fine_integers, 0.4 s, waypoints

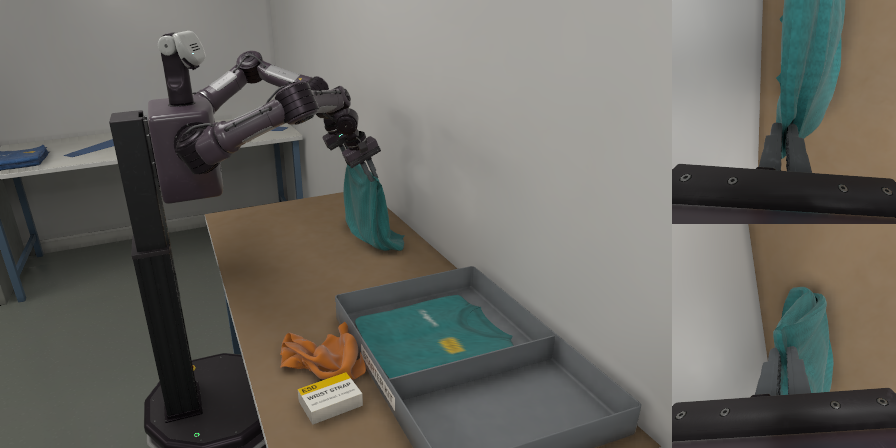R 617 -111 1066, 39 1 -92, -92 -1 -39, 7. L 616 104 1067, 39 1 -92, -92 0 -39, 5. Base. Camera 12 -1690 1645, 26 88 -40, 95 -31 -5
61719,-11119,106552,-20103,19949,-3977,686,61560,10406,106735,-20045,19962,-3958,487,0,0,0

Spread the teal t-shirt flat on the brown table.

58758,-11141,103524,-20202,20044,-3803,604,58669,10410,103615,-20227,20130,-3710,0,30,13,-1
